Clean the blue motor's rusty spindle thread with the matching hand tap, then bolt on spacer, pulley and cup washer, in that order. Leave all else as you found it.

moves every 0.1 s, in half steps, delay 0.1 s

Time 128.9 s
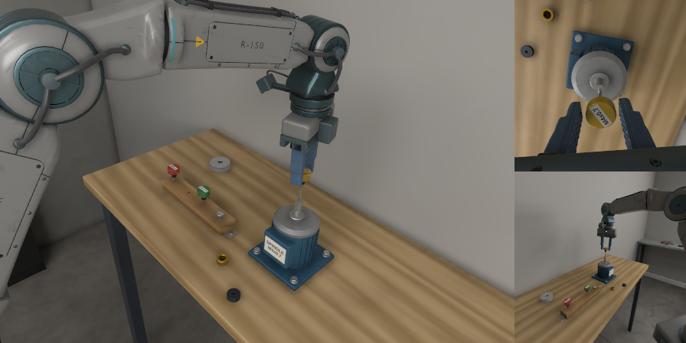C533 R525594386500600500561500579038e449532342

R501498498502620501500
R500500500503620500500
R499500502503618500500e493500510
R498498499502618501500
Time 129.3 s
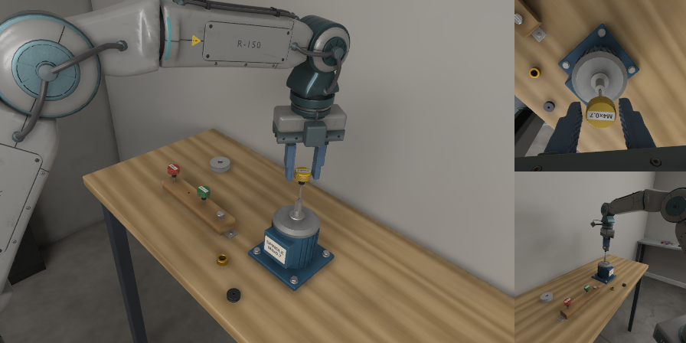C533 R525594386500600500600500503038e447532346

R501500498502620501500
R500500500503612500462
R499500502501570498500
R499500502500526500500
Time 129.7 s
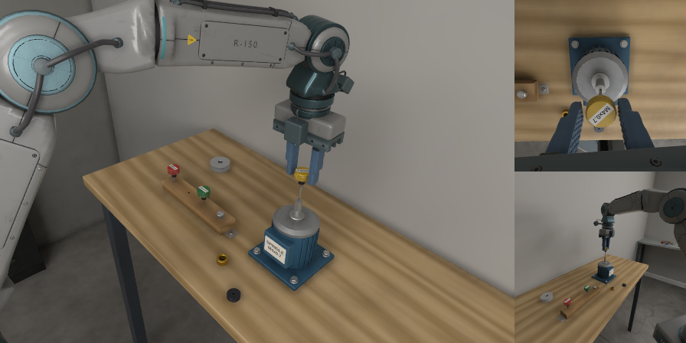C533 R525594385500600500567500426028e445533349

hold
hold
hold
R499500502500450500500
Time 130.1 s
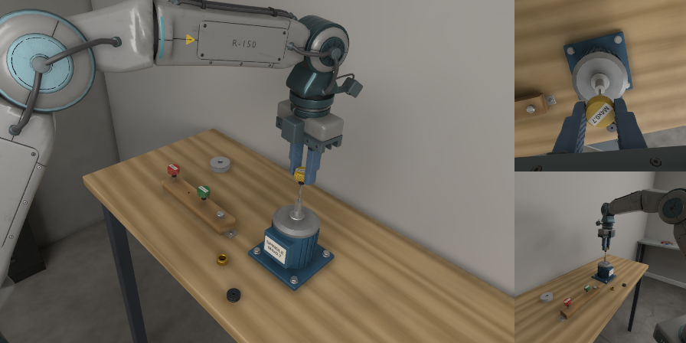C533 R525594385500600500558500419028e445533349

R499500502497402500500
R499500502497382500500
R499500502498380499500
R499500502498378499500
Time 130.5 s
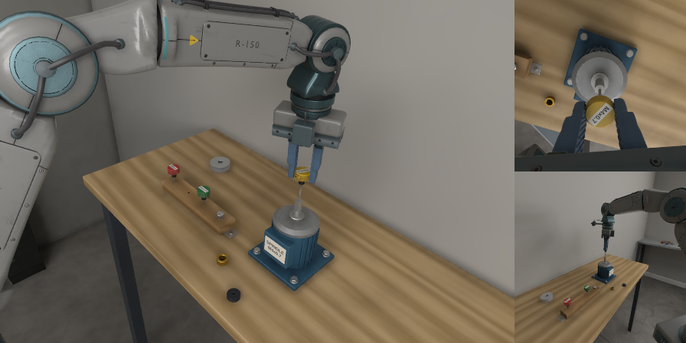C533 R525594385500600501596501473028e446533347

R499500502497378498500
R497500500497380498500
R497500500497380498500e508494479
R497500500498380499500
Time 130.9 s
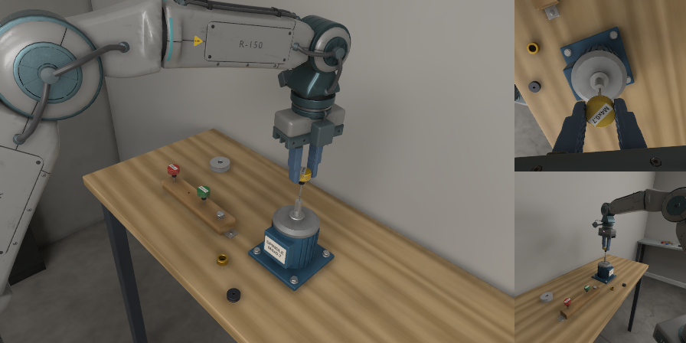C533 R525594385500600500582500557028e448532344

R497500500498380499500
R497500500498380499500
R497500500498380499500
R496500499497380500500
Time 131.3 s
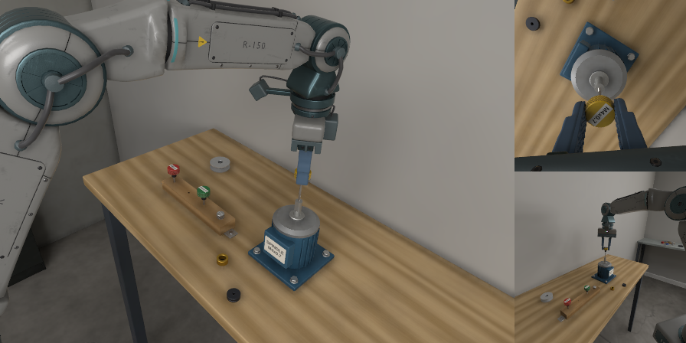C533 R525594385500600501508499600028e450531341

R496500499496378499500
R496500499497378498500
R496500499497380498500
R496500499497380498500
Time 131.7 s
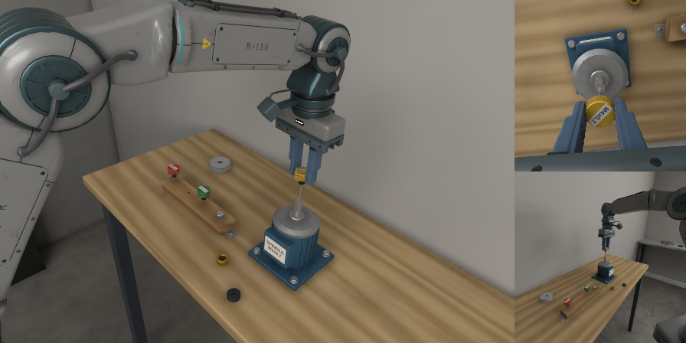C533 R525594386500600501427499569028e451531338

R496500499497380498500e513502482
R497500498497380498500
R497500498497380498500
R497500498495380496500
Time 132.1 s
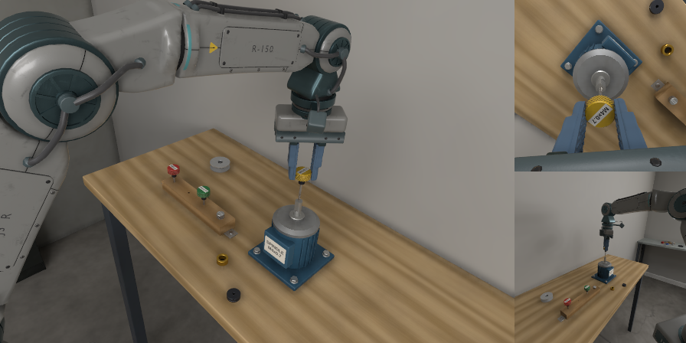C533 R525594386499600501401499488028e454532334

R497500498496380495500
R497500498498380496500
R498500499498380499500
R498500499498380499500
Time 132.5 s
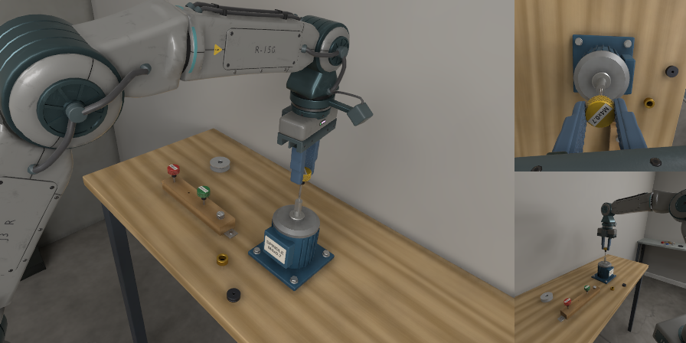C533 R525594386500600500446500416028e456532332

R498500499498380496500e513504480
R498500499498380496500
R498500499498388499500
R498500499498430499500
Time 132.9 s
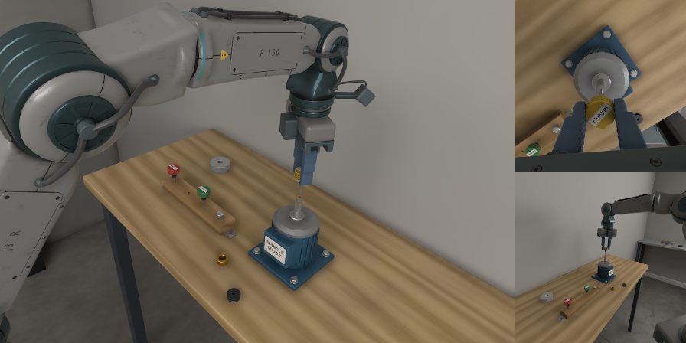C533 R525594385500600501531500405028e458533328

R498500499498482499510
R498500499499544502500
R498500499500594503500
R499498502502616501500
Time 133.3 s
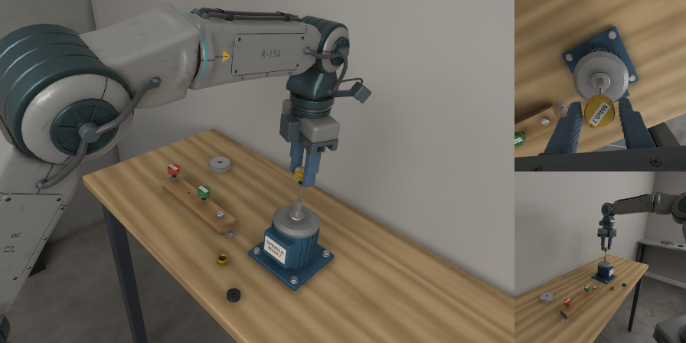C533 R525594385500600500529500404038e459533328

R500498500502620501500
R500500500502620501500
R500502500502618501500
R500500500502618501500
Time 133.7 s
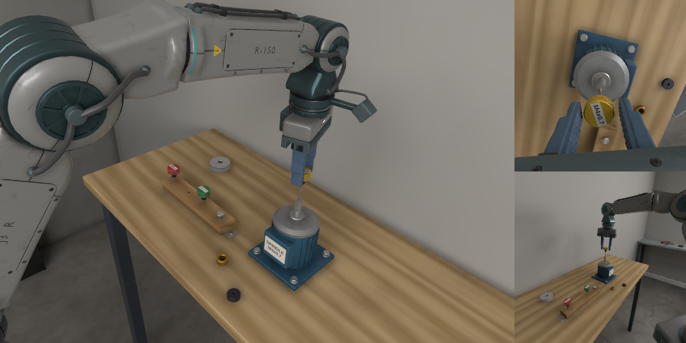C533 R525594385500600500444500417038e456532331

R500498500502620501500e494498511
R500500500502620501500
R500500500503620502500
R499500502503618502500
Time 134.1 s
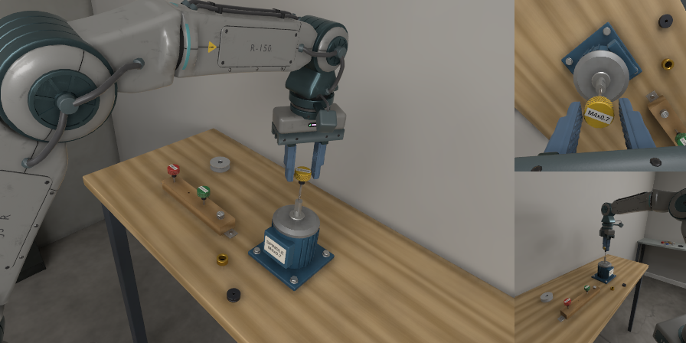C533 R525594385500600500400500491038e454532334

R500500500502618501500
R501500498502620501500
R500500500502620501500
R500500500503618502500
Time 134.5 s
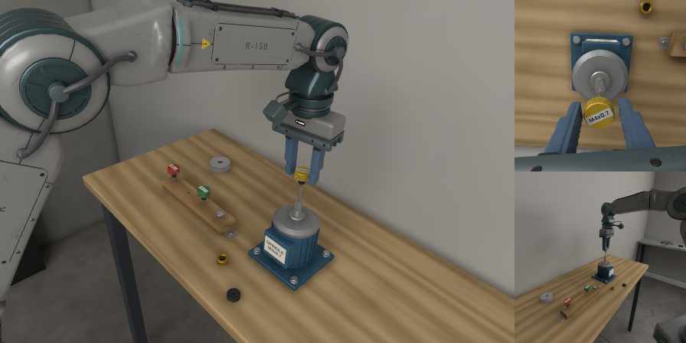C533 R525594385500600500430500571038e451531337

R500500500503618502500
R500500500502620501500
R499500502502620501500e496500509
R499500502502618501500
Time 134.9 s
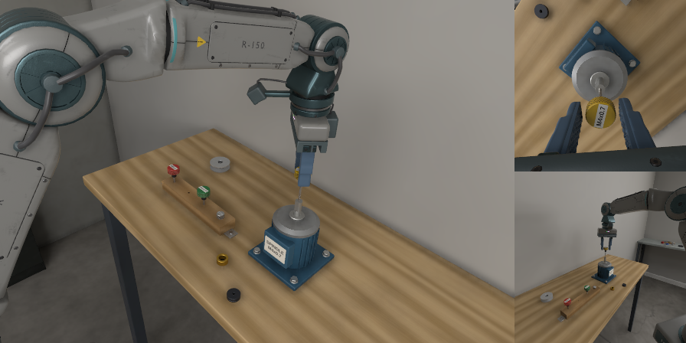C533 R525594386500600500510500599038e449532341

R501500498502618501500
R500500500502620501500
R500500500503620500500
R500498500503620500500
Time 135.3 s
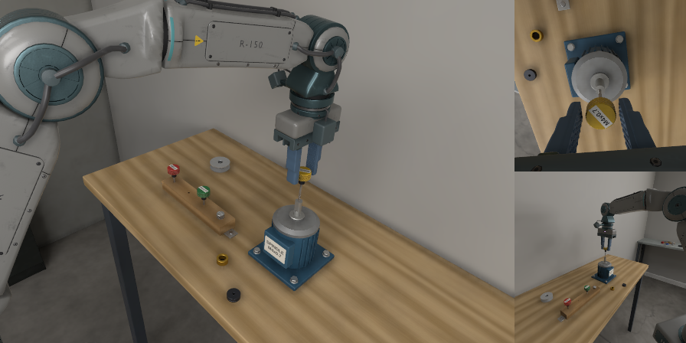C533 R525594386500600500583500555038e448532343

R499498502503618500500
R500500500502618501500
R500500497502620501500
R500500500503620500500e494502511
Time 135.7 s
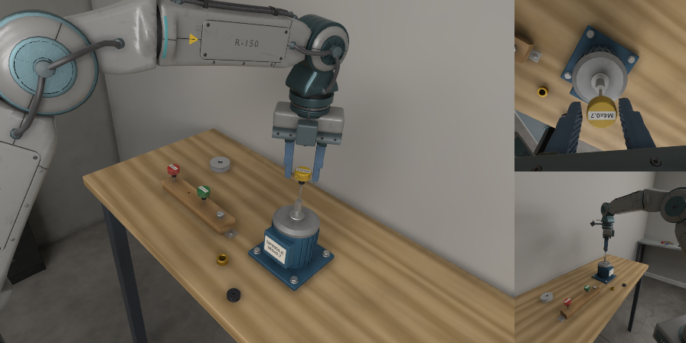C533 R525594386500600500596500471038e446532347

R500500500503610500462
R500500500502570501500
R500500500500526500500
R499502502500504500500
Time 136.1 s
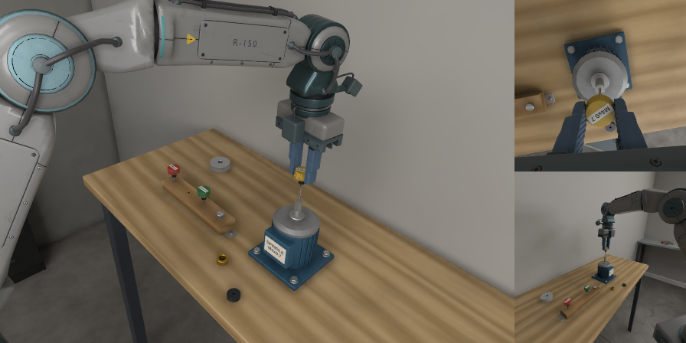C533 R525593385500600500559500419028e445533349

hold
hold
R499502502500450500500
R499502502498402499500
R499502502498382499500
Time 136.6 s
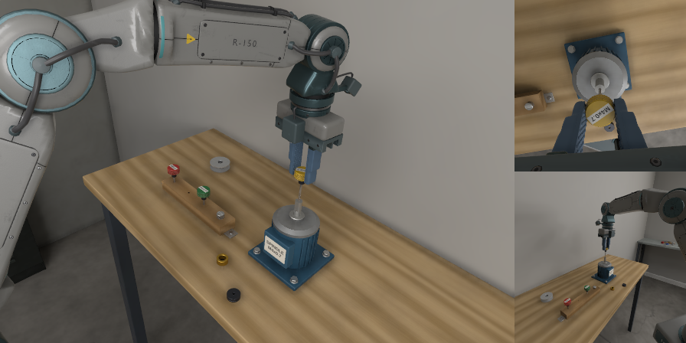C533 R525593385500600500569500427028e445533349

R499502502497378498500
R499502502497378498500
R499500502497378498500
R499500502497378498500
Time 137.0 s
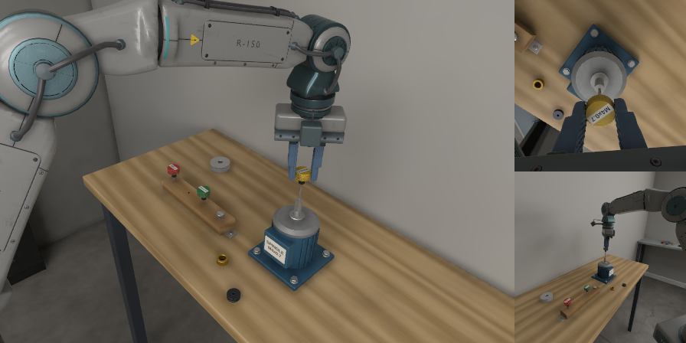C533 R525594385500600501600500506028e447532345

R497502500497378498500
R496502502498378499500
R496502502498380499500
R496500502498380499500e510498480
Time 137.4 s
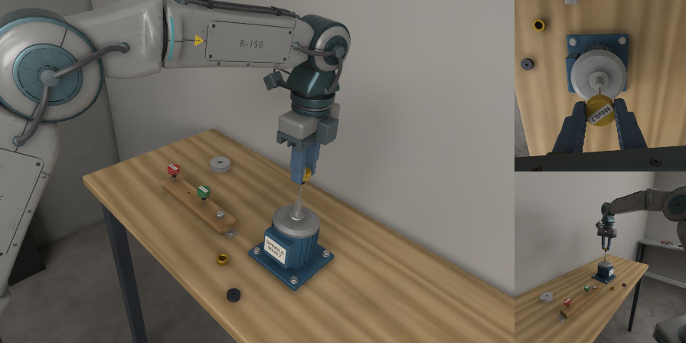C533 R525594385500600500559500581028e448532343

R494500501497378500500
R496502499497378500500
R496502499496378499500
R496500499496378499500
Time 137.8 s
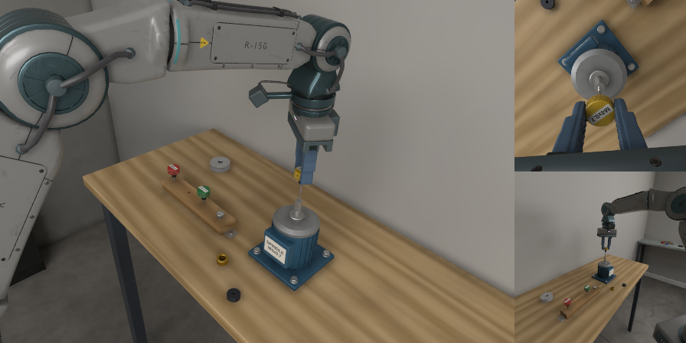C533 R525594386500600501475499597028e450532339

R496500499496378499500
R496500499497378498500
R497500498497380498500
R497500498497380498500e512500481
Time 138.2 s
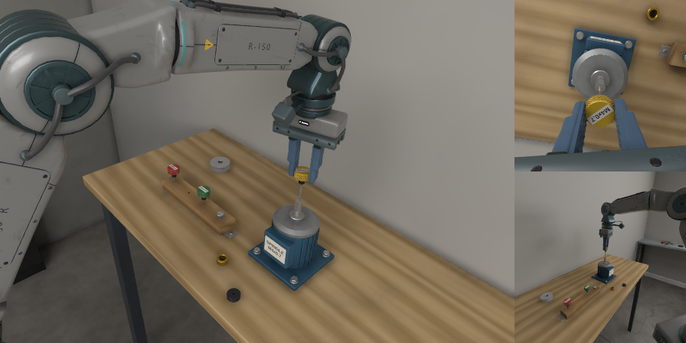C533 R525594386500600501409499542028e452532336

R497500498497378498500
R497500498497378498500
R497500498498378496500
R497500498498378496500
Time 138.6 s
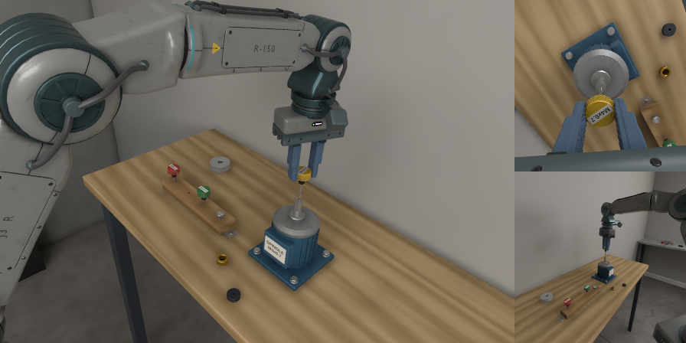C533 R525594386499600500410499457028e455532333

R498500499498380496500
R498498499500380497500
R498496499500378497500
R498492499500378497500e514504478
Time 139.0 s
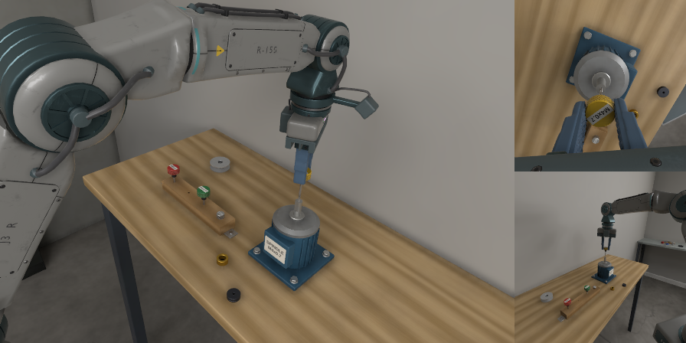C533 R525594386500600500476500403028e457533330

R498490499498388496500
R498490499500430497500
hold
R498490499500496500500
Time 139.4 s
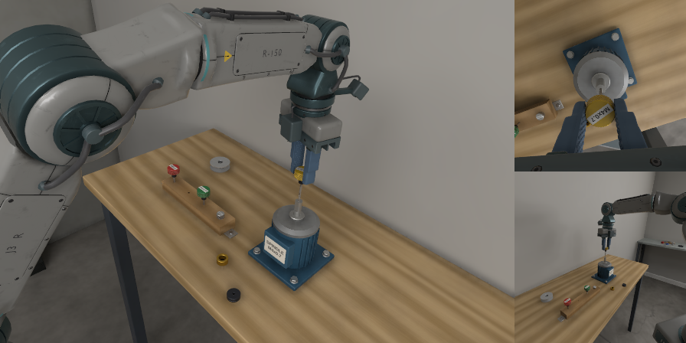C533 R525594385500600500549500413028e459533327

hold
hold
R498490499500500500510
hold
hold
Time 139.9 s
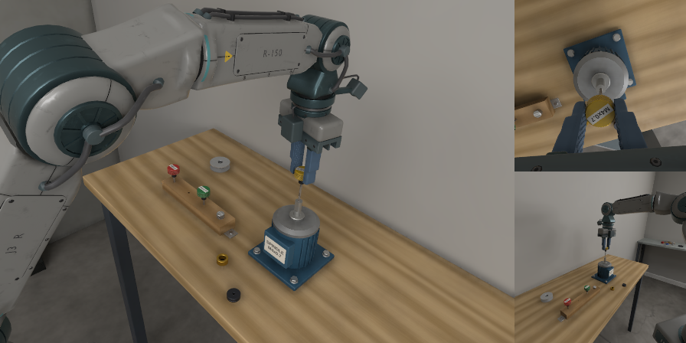C533 R525594385500600500551500414028e459533327

hold
R500504500500508500500
R500508500500550500500
R500510500502594501500
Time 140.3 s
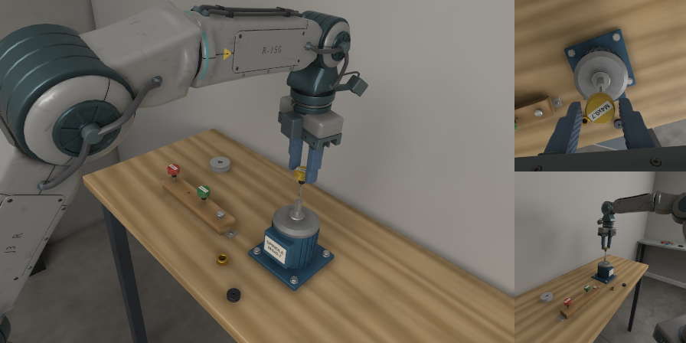C533 R525592385500600500549500413038e459533327

R499508502502614501500
R500502500502618501500
R500500500503620502500
R500500500503620502500
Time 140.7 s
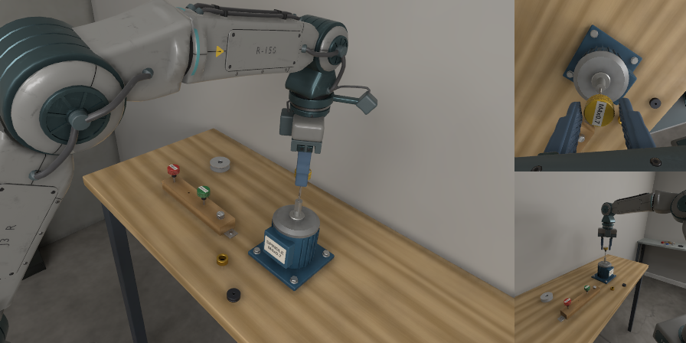C533 R525594385500600500474500403038e456532330

R498500499500618503500
R499500502500618503500
R500500500502620501500e493498510
R500498500502620501500
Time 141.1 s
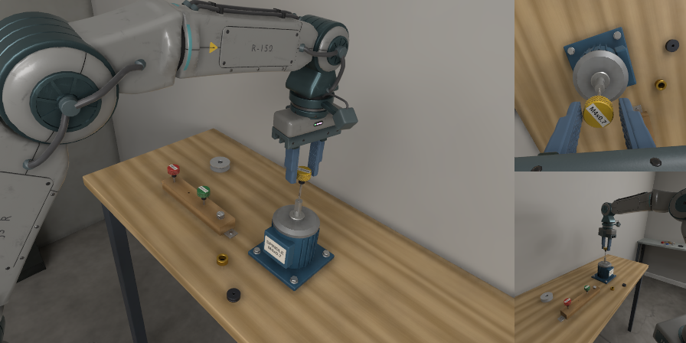C533 R525594385500600500409500459038e454532334

R500498500502620501500
R500500500502618501500
R500500500502618501500
R500500500502620501500
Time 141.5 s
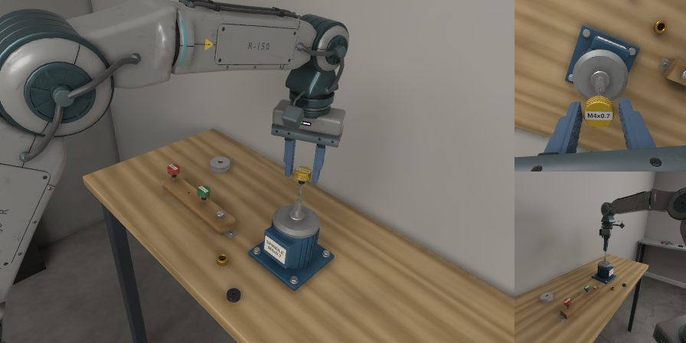C533 R525594386500600500410500544038e452531336

R500502500502620501500
R500500500503620502500
R500498500503618500500
R500500500502618501500e494500508
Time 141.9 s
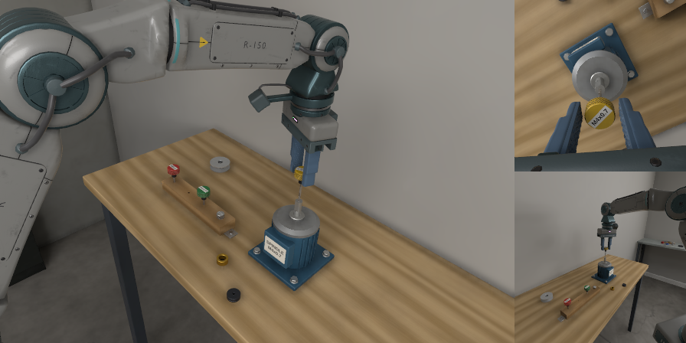C533 R525594385500600500478500597038e450531340

R499500502502620501500
R501500498502620501500
R499500502503618500500
R499500502503618500500
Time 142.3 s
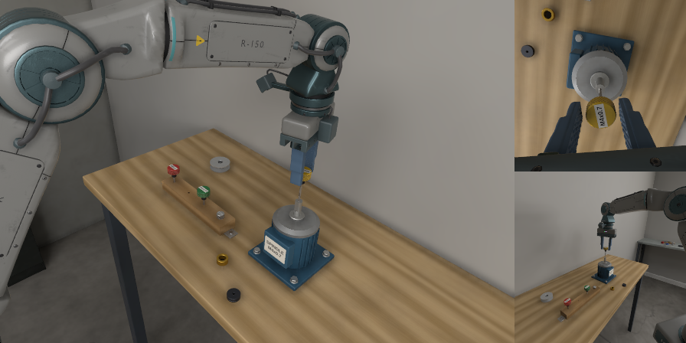C533 R525594385500600500561500579038e449532342

R500500500502620501500
R500500500502620501500
R500500500503618500500
R500498500503618500500
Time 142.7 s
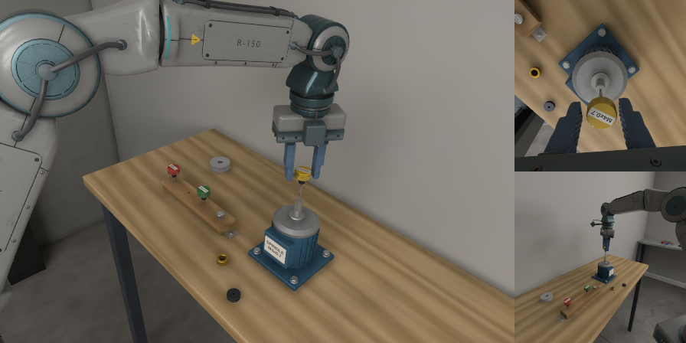C533 R525594386500600500600500503038e447532346

R500500500503620500500e494502511
R500502500502612501462
R501500498502570501500
R500500500500526500500
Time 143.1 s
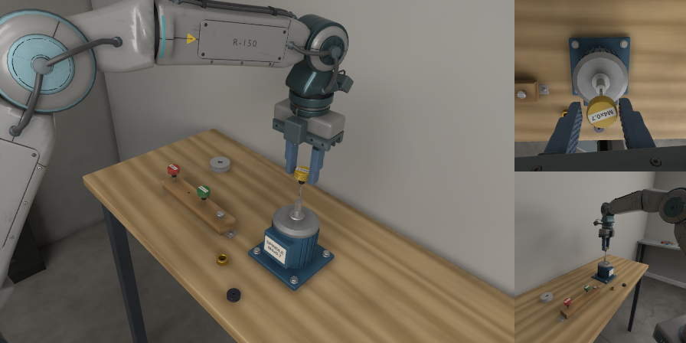C533 R525594386500600500567500426034e445533349

hold
hold
hold
R499500502500450500500
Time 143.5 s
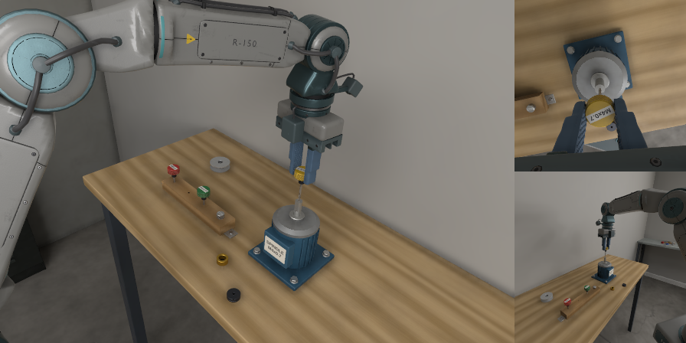C533 R525594385500600500558500419028e445533349

R499500502498402499500
R499500502498380499500
R499500502498378499500
R499500502497378498500
